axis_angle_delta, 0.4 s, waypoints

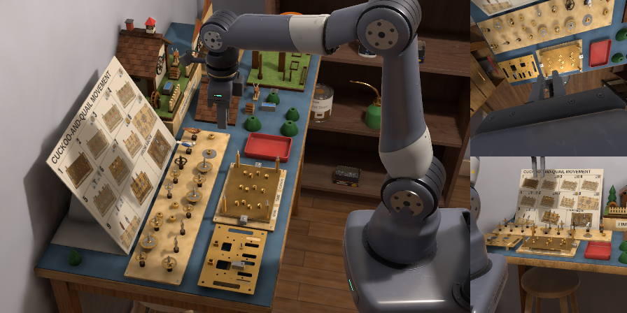R 445 -190 277, -1 0 -100, -17 -99 1, 17. Camera 461 956 1160, -3 -76 -65, -100 3 0

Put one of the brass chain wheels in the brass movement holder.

position: 10.3 2.8 -5.2; rotation: 0.01 -0.01 -1.00 3.7
